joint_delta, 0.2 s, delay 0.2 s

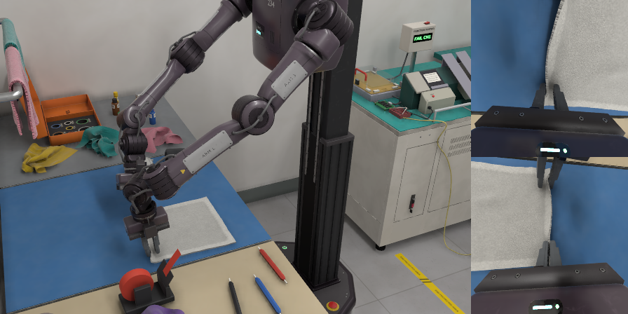R joints 52 -1 -70 29 -46 -6 6, 585 55 814, 15 47 -87, 99 0 17, 2. L joints 46 6 -15 22 -39 -65 -49, 590 214 794, -7 0 -100, -100 0 7, 16. Torso joints 863. Base. Camera 838 1335 1744, -35 -79 -50, -91 41 -1

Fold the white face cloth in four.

R500501501502498499501498 L466511500555466488538492 B500500500
